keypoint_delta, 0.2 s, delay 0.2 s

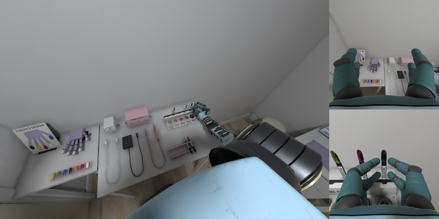R 255 647 583, -33 0 94, 94 0 33, 15, tips 19 -16 131, 19 16 131, -19 15 132, -19 -16 131. L -474 204 76, -21 37 91, 95 -14 28, 112, tips 19 66 131, 19 -66 131, -19 -66 131, -19 66 131. Base. Head -33 50. Camera 1535, 0 76 64, 100 0 0

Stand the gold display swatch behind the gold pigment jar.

R504494487496509499505510502t500499500i500501500m500501499r500499500 L500500500 B500500500
